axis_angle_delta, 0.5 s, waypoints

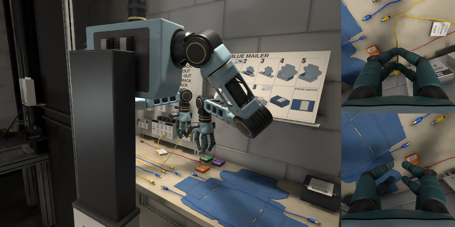R 364 -152 154, 4 -2 -100, 57 82 1, 15, tips 19 -16 131, 19 15 131, -19 16 131, -19 -15 131. L 445 11 167, 1 2 -100, 53 85 3, 0, tips 19 5 131, 19 -5 132, -19 -9 131, -19 3 127. Base. Camera -529 -512 520, 83 52 -21, 53 -85 2

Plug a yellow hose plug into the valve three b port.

right position: 0.0 0.5 0.1; rotation: -0.98 0.16 0.08 0.3; gripper: 1.5; thumb: 0.0 0.0 0.0; index: 0.0 -0.1 0.0; middle: 0.0 0.0 0.0; ring: 0.0 -0.1 0.0
left position: 0.0 0.5 0.0; rotation: -1.00 0.09 0.01 0.3; gripper: 0.0; thumb: 0.0 -1.7 -0.9; index: 0.0 2.6 -1.6; middle: 0.0 2.1 -1.2; ring: 0.0 -1.5 -0.8
base: 0.0 0.0 -0.1
